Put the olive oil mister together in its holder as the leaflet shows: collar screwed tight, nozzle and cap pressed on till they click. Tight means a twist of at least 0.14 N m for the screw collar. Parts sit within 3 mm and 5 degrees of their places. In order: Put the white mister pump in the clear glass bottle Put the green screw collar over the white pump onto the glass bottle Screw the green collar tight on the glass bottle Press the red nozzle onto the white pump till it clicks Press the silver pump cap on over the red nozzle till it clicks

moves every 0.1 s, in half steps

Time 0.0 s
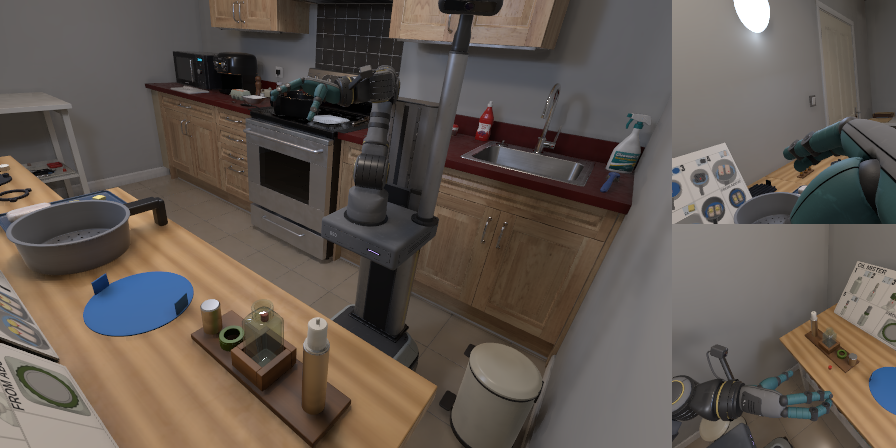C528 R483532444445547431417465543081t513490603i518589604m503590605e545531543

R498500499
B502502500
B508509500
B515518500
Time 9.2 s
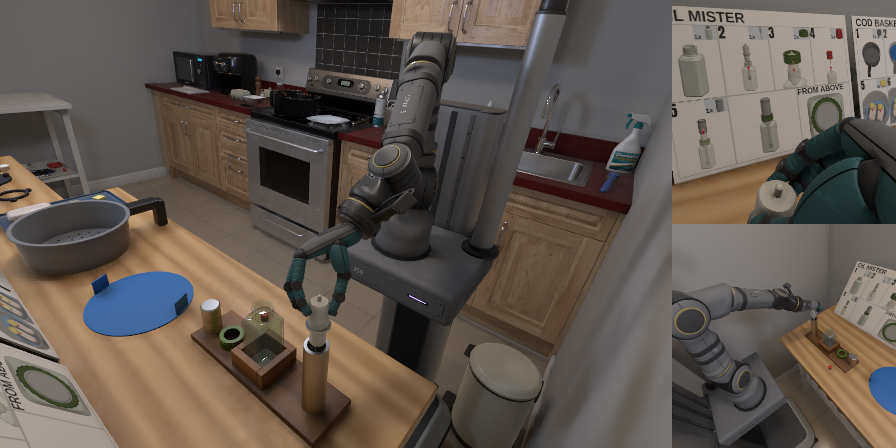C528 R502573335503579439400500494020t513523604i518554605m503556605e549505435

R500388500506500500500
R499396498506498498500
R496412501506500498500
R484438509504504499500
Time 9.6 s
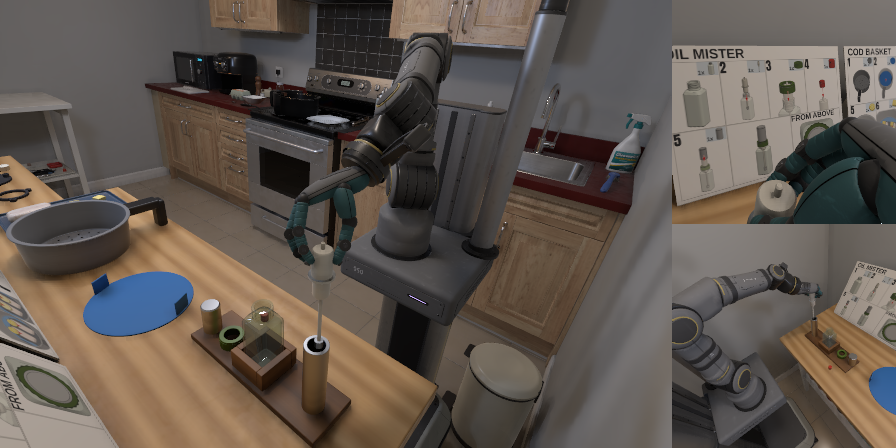C528 R503556335504581442400500494020t513523604i518554605m503556605e549505440

R471458521502510501500
R453482537502518501500
R438498550500524500500
R424508558500528500500e496502514
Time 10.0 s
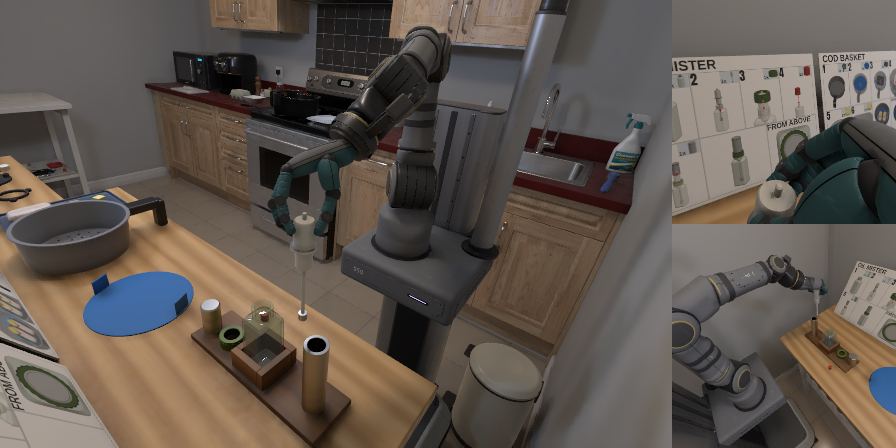C528 R495550341498582443400500503020t513523604i518554605m503556605e550505442

R420510561500528500500e495502512
R432510552500524500500
R449508540500520500500t500511497
R471504521
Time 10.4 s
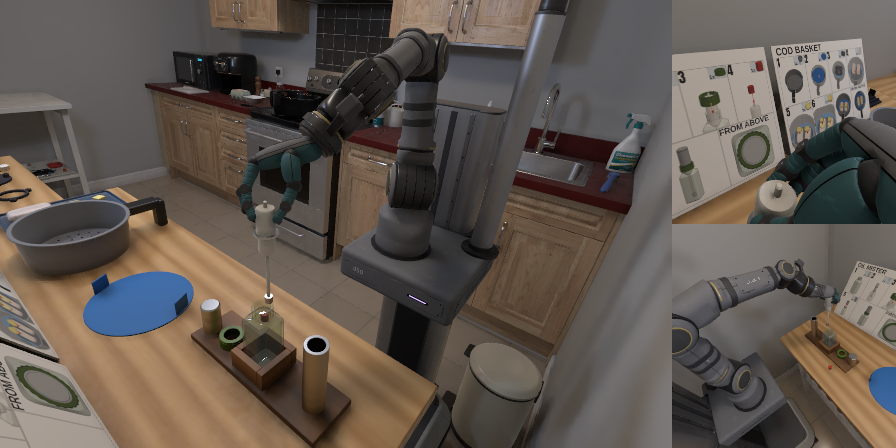C528 R483551351490582444402500518020t513523604i518554605m503556605e549505444

R486502510
hold
R498500501
hold
R498504499
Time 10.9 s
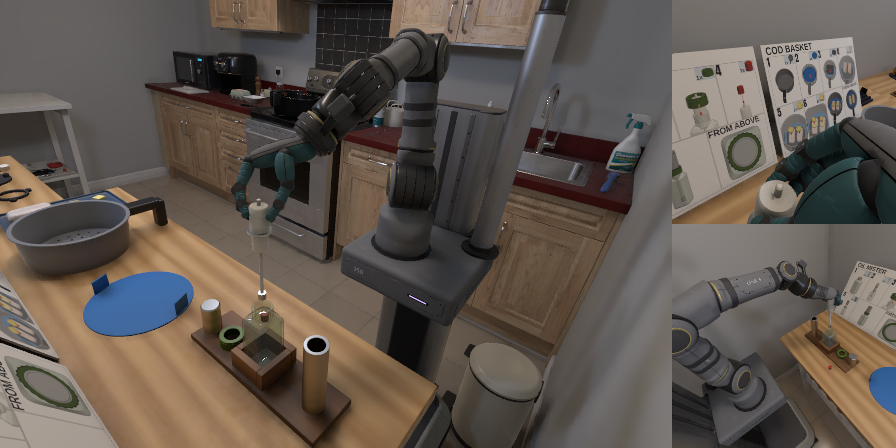C528 R481551352488582444402500521020t513523604i518554605m503556605e549505444

R498522499
R498546499502500499500
R498570499
R498586501
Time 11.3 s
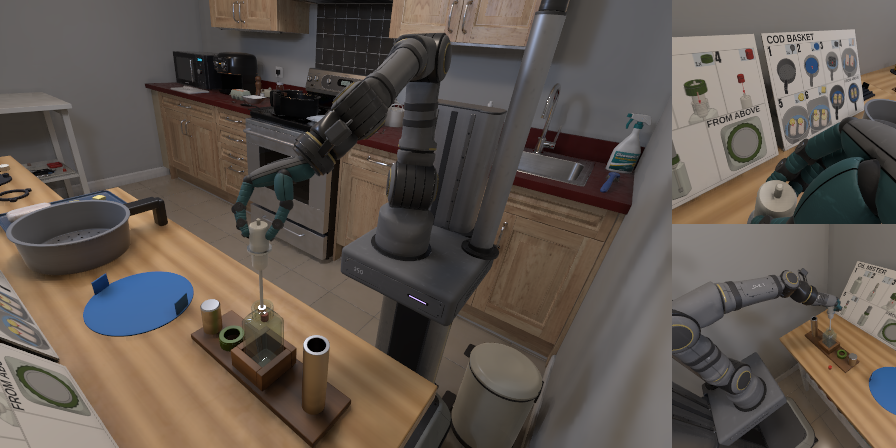C528 R481561352488582445402500521020t513523604i518554605m503556605e549505442

R500592500
R500588500
R498570501
R498554501
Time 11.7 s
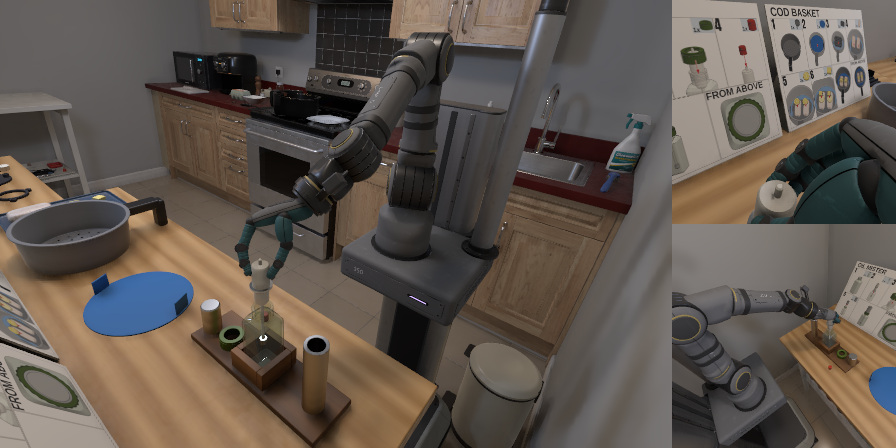C528 R481575352488583445402500521020t512523604i518554605m503556605e549505436

R498540501
R498536501
R498534501
R498530501
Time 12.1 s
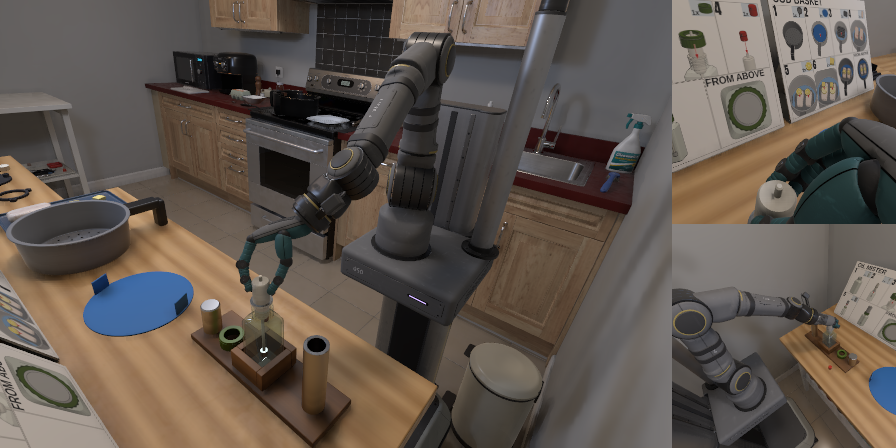C528 R481582352488582445402500521020t512523604i518554605m503556605e548505432

R500520500
hold
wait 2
Rt500509498i499494498
Rt500503500i500498500m500499500
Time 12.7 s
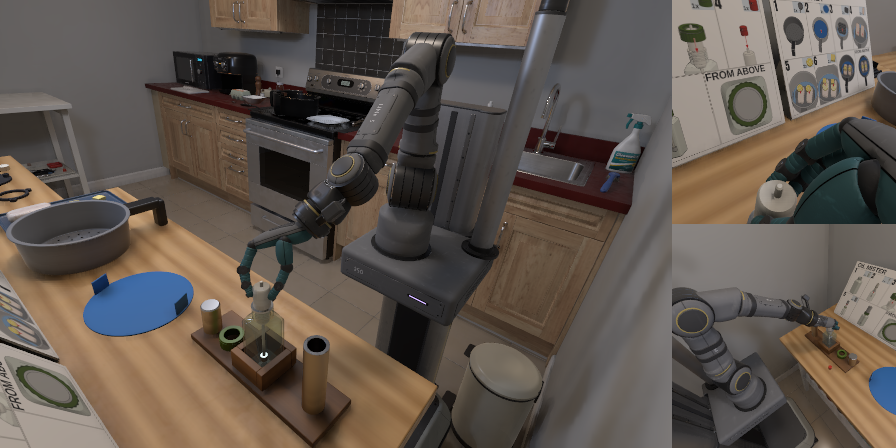C528 R481584352488582445402500521020t512523604i518554605m503556605e548505431

Rt500499500i500501500m500501500
Rt500499500i500501500m500502500
R498500499t500498500i500502500m500502500
Rt500498500i500502500m500503500
Rt500494500i500507500m500506500
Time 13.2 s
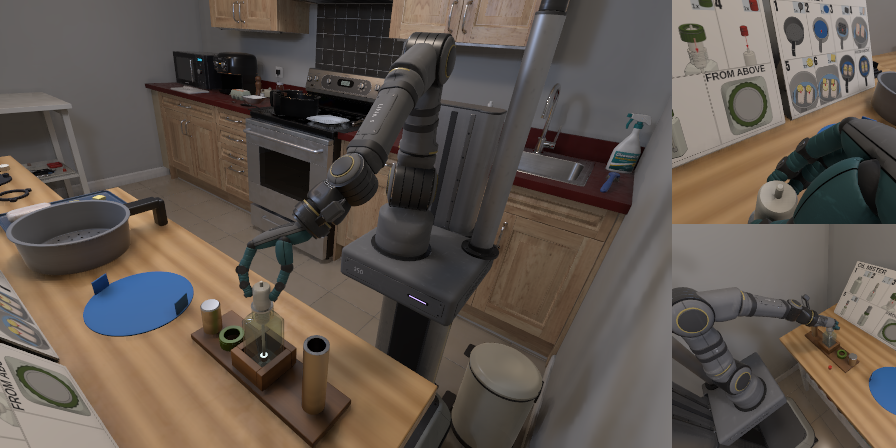C528 R481584352488582445402500521025t512520604i518557605m503559605e548505431

Ri500507500m500506500
Ri500506500
hold
hold
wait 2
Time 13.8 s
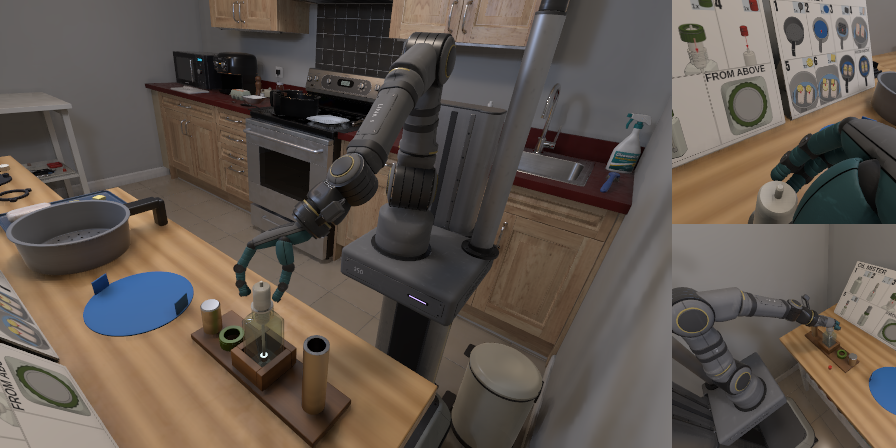C528 R481584352488582445402500521036t512515604i518564605m503564605e548505431

R498474501t500495500i500505500m500505500
R498450501t500489500i500511500m500511500
R497434503t500489500i500511500
R495438506
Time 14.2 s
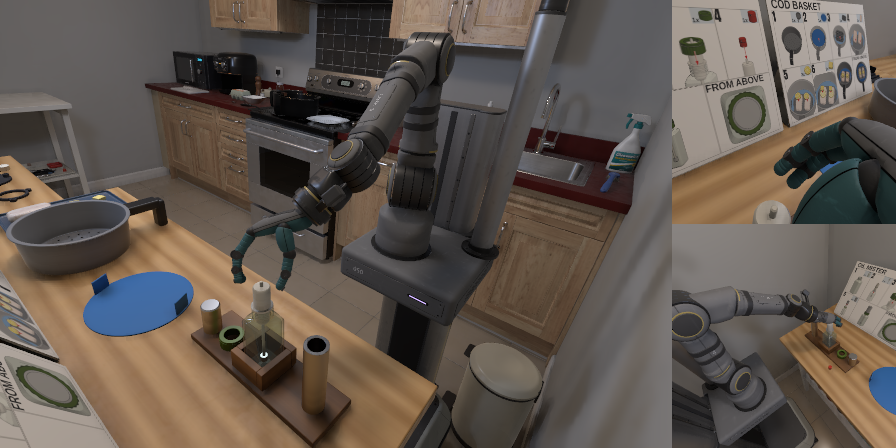C528 R481577352488582445402500521053t512507604i518572606m503572605e548505435

R492458509507492502500
R490480509511484503500
R488498510518474505500
R486508510521468506500
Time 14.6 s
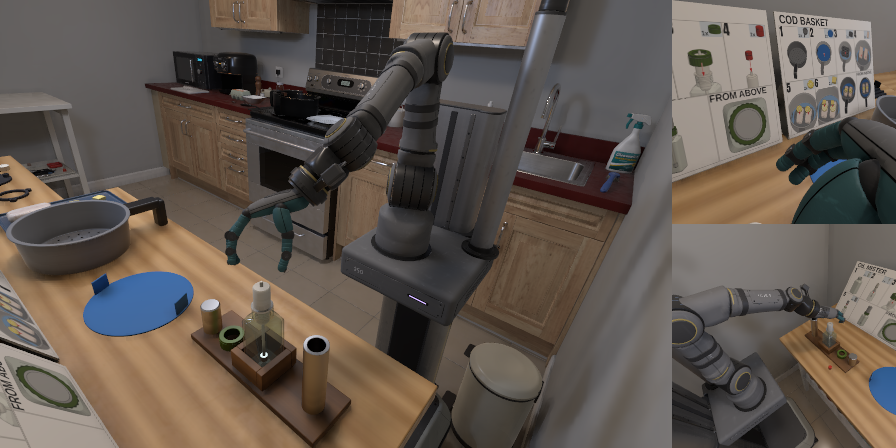C528 R480572354492586449401497512059t512503604i518575605m503575605e549505438

R483514513523466506500
R482518518525466505500
R482520518525466505500
R484520517523466506500
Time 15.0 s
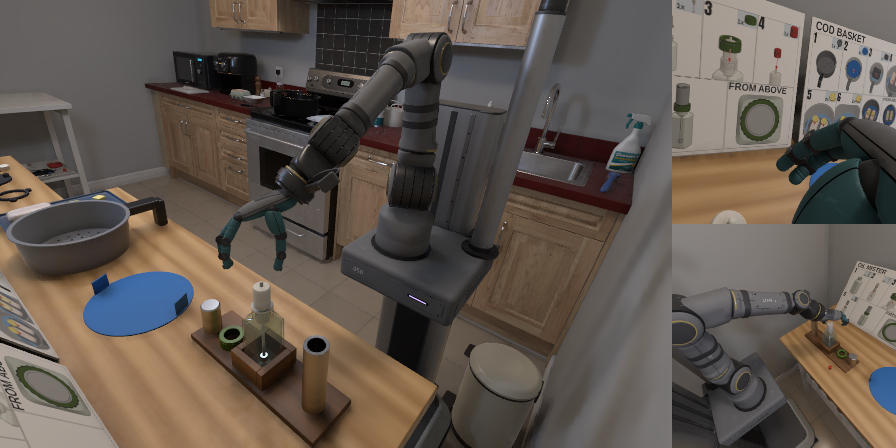C528 R477575357497591460400494493059t512503604i518575605m503575605e548505438

R484520517523466506500
R482520518523464506500
R484522517525464505500
R484522517525464507500
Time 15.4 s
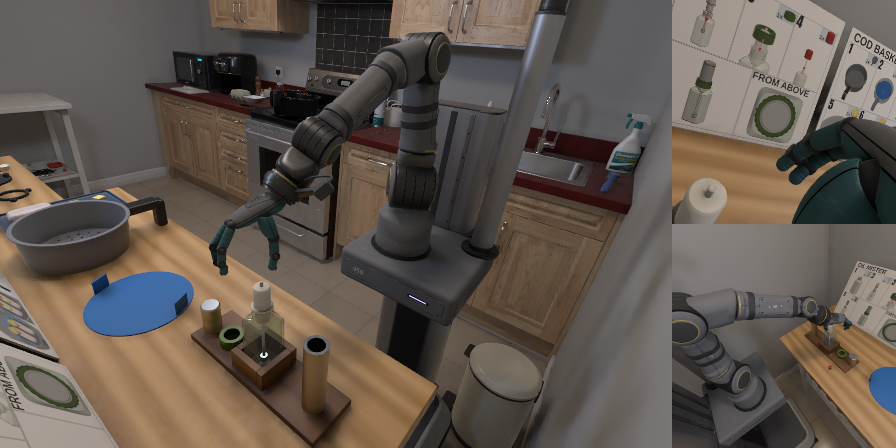C528 R475579361502597475406493467059t512503604i518575605m503575605e546505436

R484522517525466507500
R484520517525466507500
R484520517523466506500
R486518515523468506500
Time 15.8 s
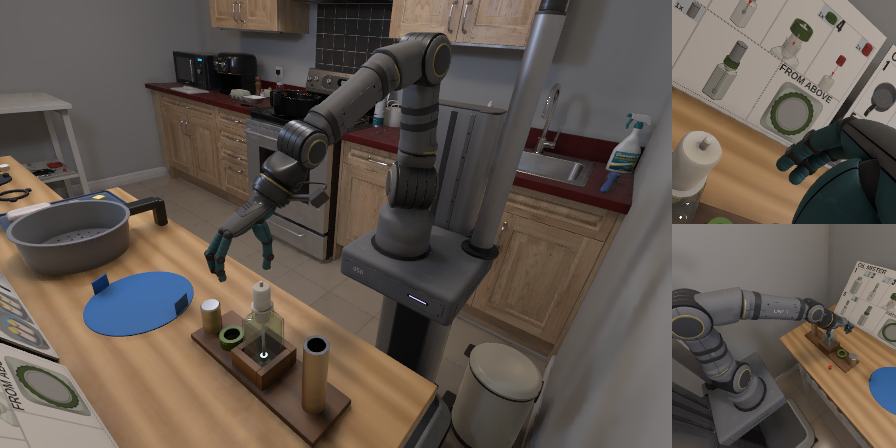C528 R472583364502600490415496447059t512503604i518575605m503575605e545505432

R487516512518472505500
R490512509513480502500
R495508506507488502500
hold
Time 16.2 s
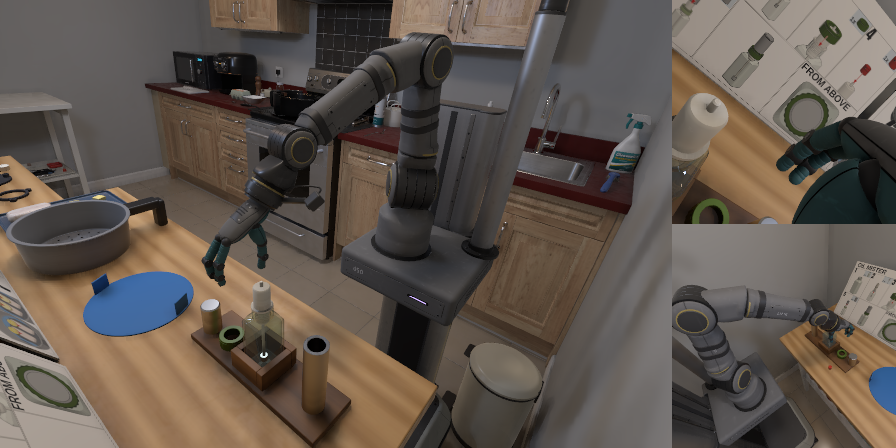C528 R470585366500600499423500436059t512503604i518575605m503575605e545505428

R498500501
hold
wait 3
R500500500
R501500502
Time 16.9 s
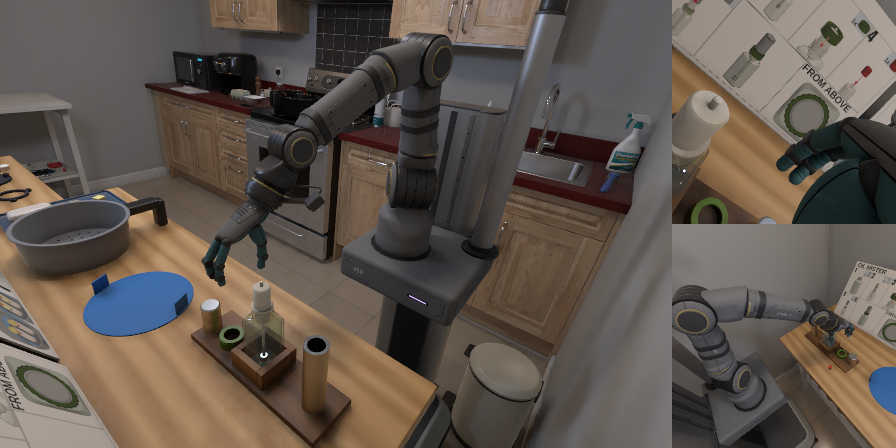C528 R470586367499600500424499435059t512503604i518575605m503575605e545505429

hold
hold
hold
R493524496
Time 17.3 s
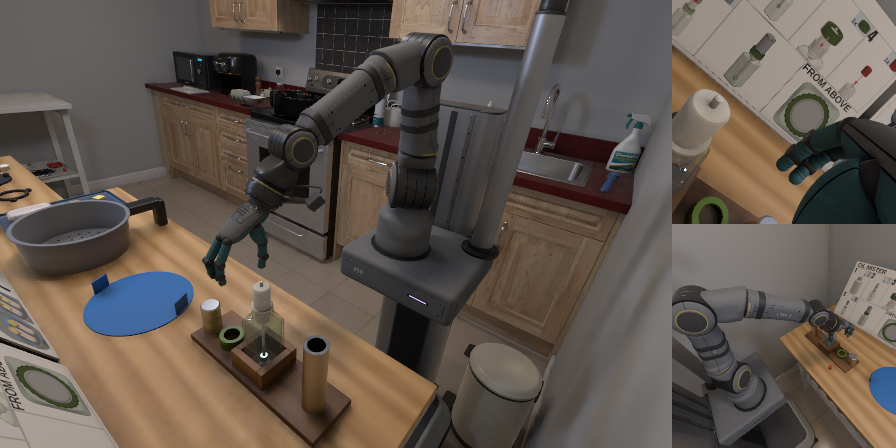C528 R470586367499600500424499435059t512503604i518575605m503575605e545505429

R486550489
R481580485
R476596484
R478600488
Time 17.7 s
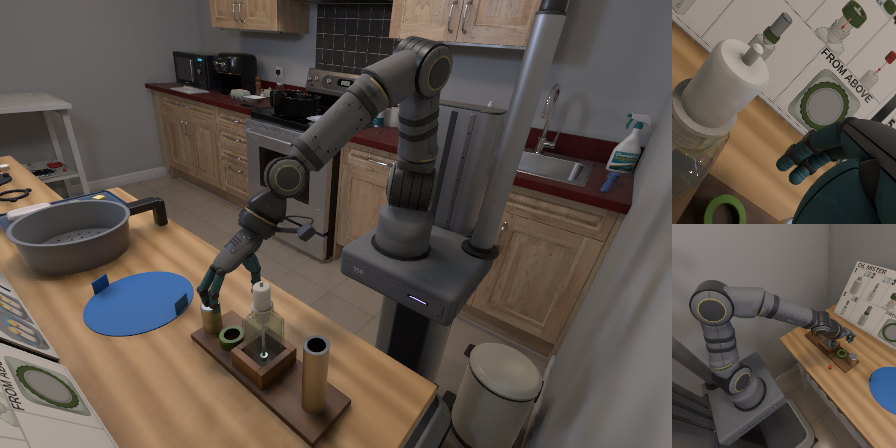C528 R467600364500600500424500435059t512503604i518575605m503575605e542508418

R483594491
R490576495500500500500
R495562497
R498548499
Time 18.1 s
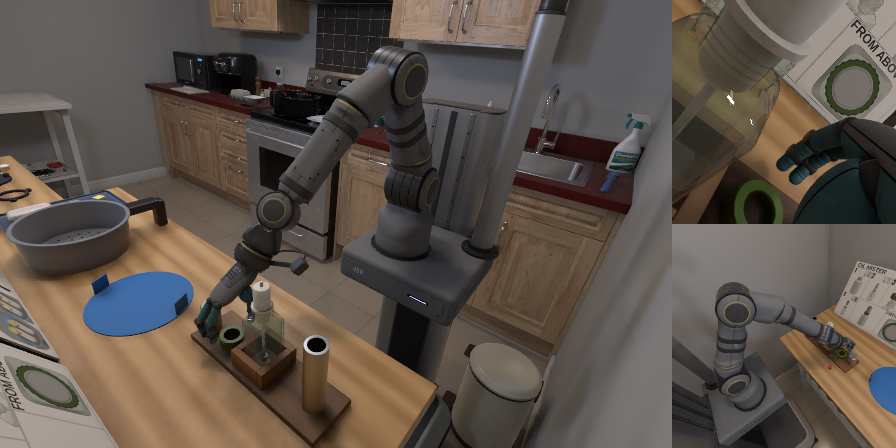C528 R465614363500600501424500435059t512503604i518575605m503575605e531512414

R500540500
R500524500
hold
hold
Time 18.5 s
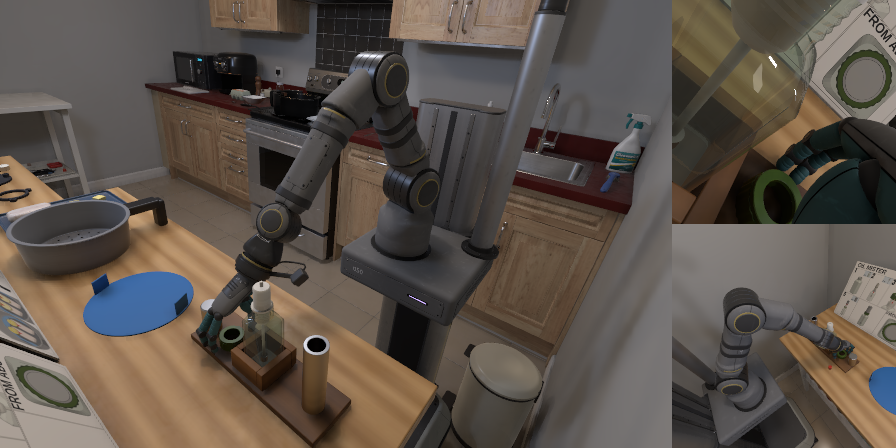C528 R465618363500600500424500435059t512503604i518575605m503575605e524514417

hold
hold
R498500499t500507500i500495500m501494500
Rt500512500i500489500m501489500
Rt500513500i500488500m500488500
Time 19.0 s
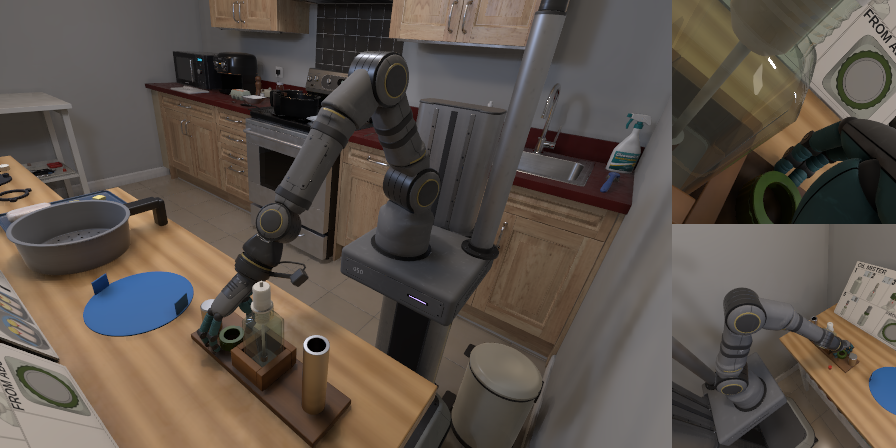C528 R465618363500600500424500435045t512510604i518569605m504568605e523514417

Rt501503500i500498500m500499500
Rt501512498i500493499m500497499
Rt502523495i499487497m500493498
Rt503530491i499481495m500489497
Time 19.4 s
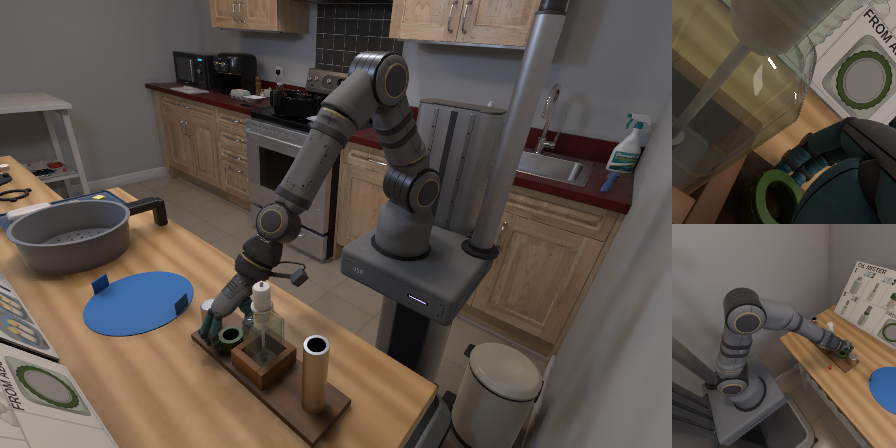C528 R465618363500600500424500435037t513516604i518565605m503566605e523514417

Rt502528492
R500486500498500501500t502529490i499480495m501488497
R500460500495498504500t502529491
R500446500493490506500t502527492i500482496m501489498
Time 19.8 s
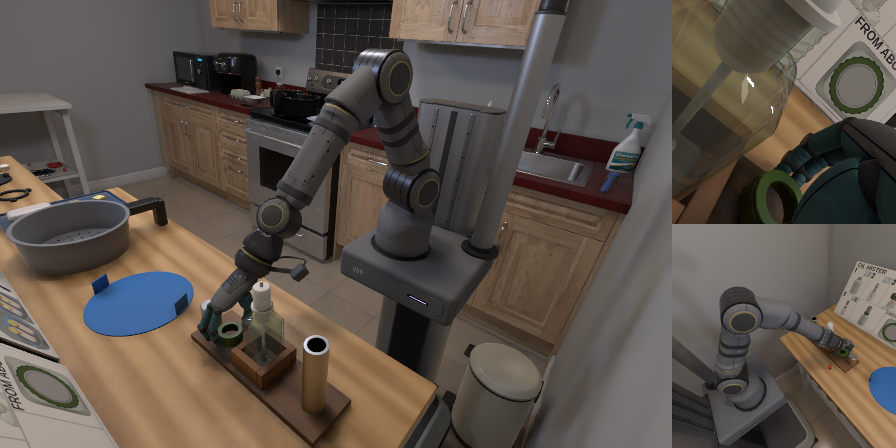C528 R465614363498600498424498435036t513516604i518564605m503565605e525513418

R502446501494476508500t502524493i500484497m500490498
R501452502497466509500t501521495i500487498m500491499
R499448502497462509500t501518496i499489498m500493498
R498434499498462507500t501515497i499491499m500494499
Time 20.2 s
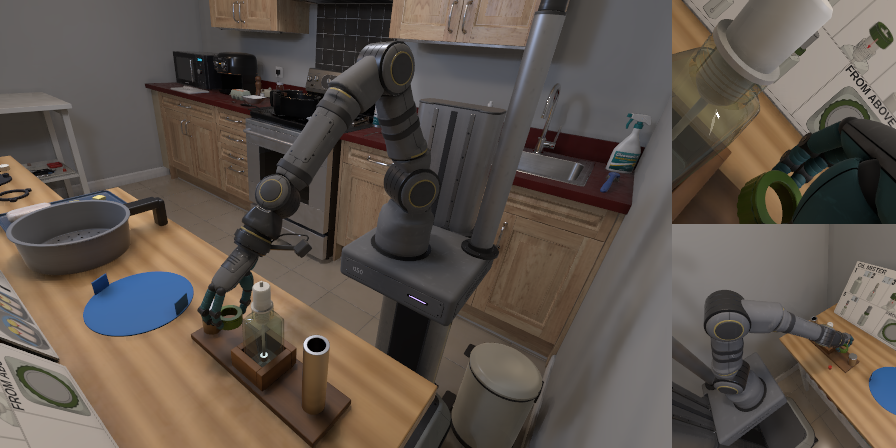C528 R465605363493600495439492421036t513516604i518564605m503565605e527510426

R499412498500468500500t500512498i499492499m500495499
R499394498503474497500t500511498i499493499
R498384501507480494500t500512498
R505386496507482494500t501516497i500491499m501494499
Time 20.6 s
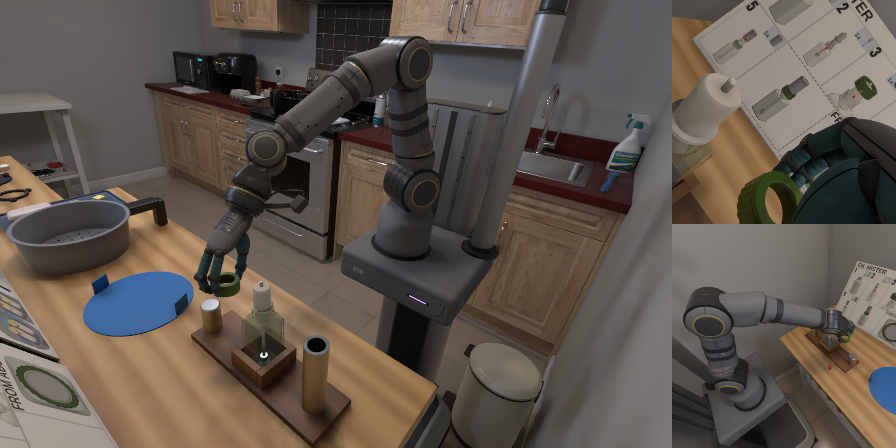C528 R465586363495600496453494412037t513515604i518564605m503565605e535507428

R519392486508484491500t501518496i500489498m501493498
R543418468506486492500t501520496i500488498m501492498
R565454453505490494500t501519496
R572484449503492497500i499489498
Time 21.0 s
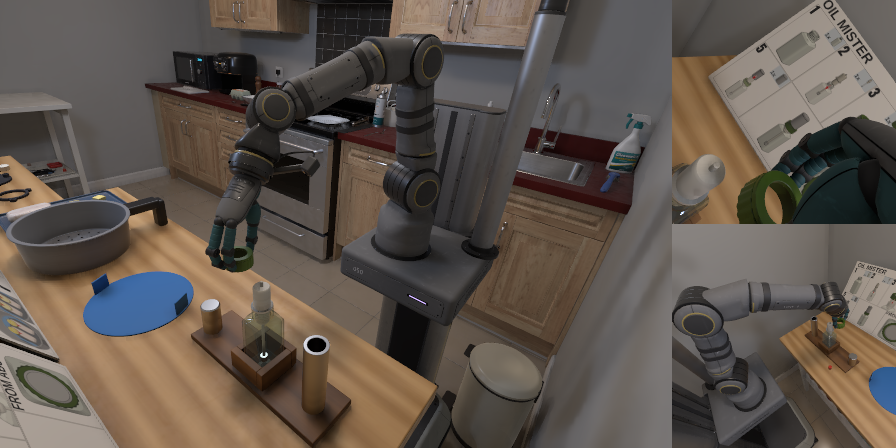C528 R474573357499600499460499408036t513516604i518564605m504565605e541506429

R562498456
R541502471501496498500t501518496m500493498
R521502485
hold
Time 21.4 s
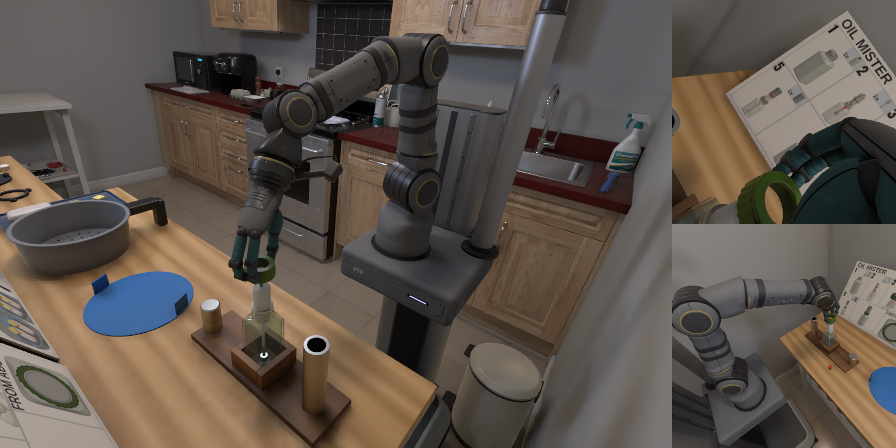C528 R482573352500600500462500407036t513516604i518564605m503565605e543506429

hold
hold
R498516501
R498530501
R498538501
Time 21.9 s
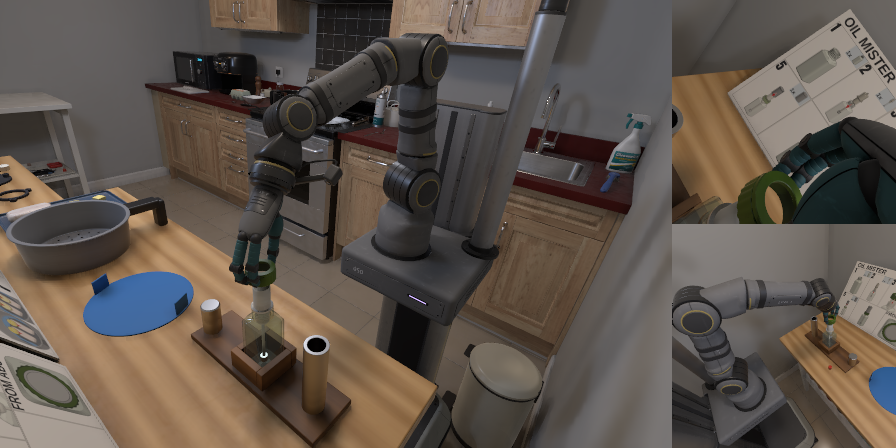C528 R482575352500600500462500407036t513516604i518564605m503565605e543506429

R498536501
R498532501
R499532502
R500532500
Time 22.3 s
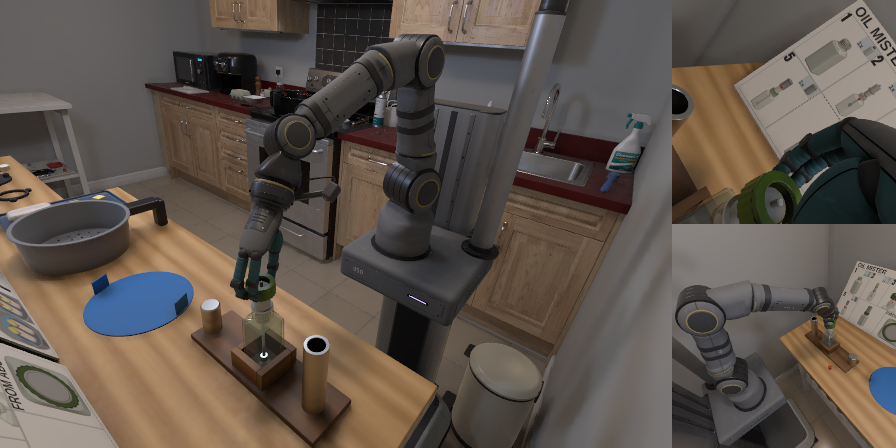C528 R481581352500600500462500407036t513516604i518564605m503565605e541506428

R500532500
R500532500
R498528501
R498520501
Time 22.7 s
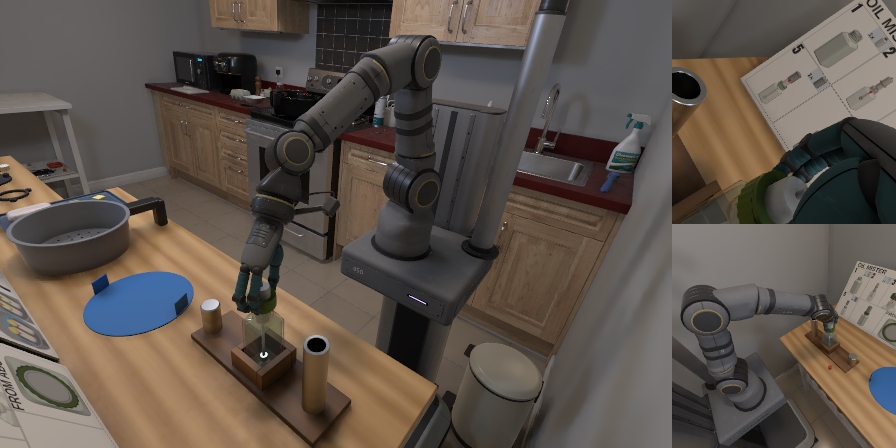C528 R482587352500600500462500407036t513516604i518564605m503565605e539507427

hold
hold
hold
R498502501500526500500
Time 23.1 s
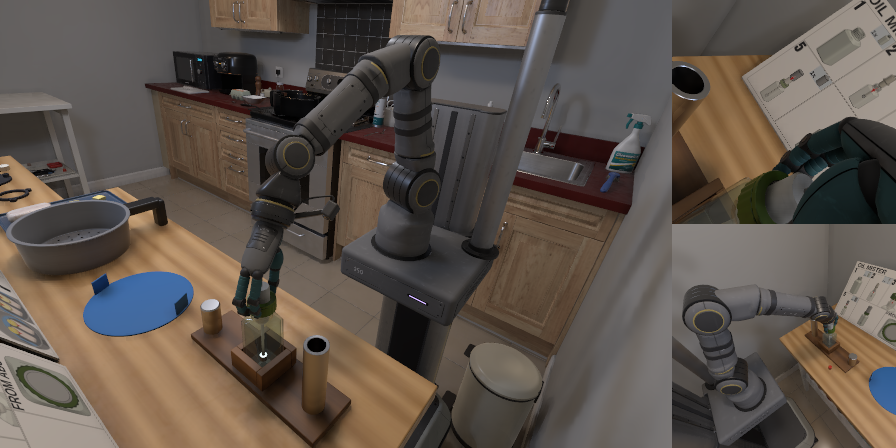C528 R481588352500600500462500408036t513515604i518564605m503565605e539507426

R498504501500552500500
R499504498500568500500
R499504498500570500500
R499502498500570500500
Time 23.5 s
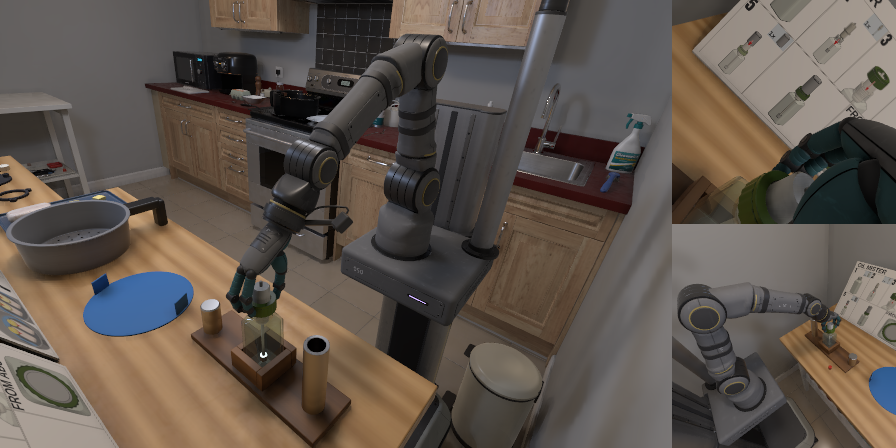C528 R482588352501600500429501430036t512516604i518564605m503565605e542506426

R498502499500576500500t502519496i499488498m500492499
R498502499501590502500
R496502499501604502500
R496502499501614502500
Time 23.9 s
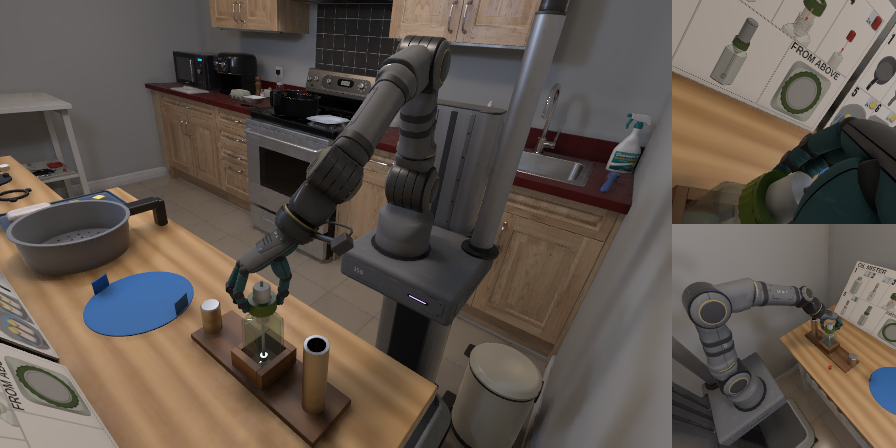C528 R482588352501600500404501471036t512516604i518564605m503565605e543507422

R496502499501622502500
R496502499502624501500
R496502499502626501500t502518496i499489498m501493498
R496502501502626499500
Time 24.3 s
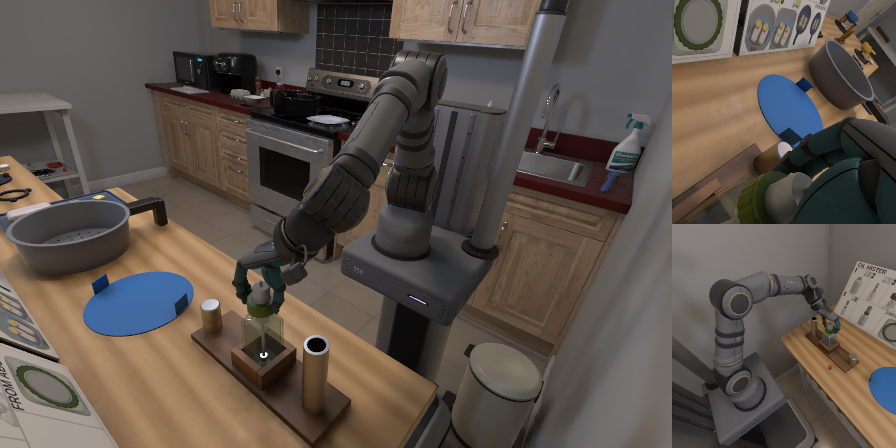C528 R481588351500600500416500554036t513515604i518564605m503565605e538513407

R498504501500626500500t501517496i500490498
R498502501500626500500
R498502501502622499500
R499502502502608499500t502518496i499489498
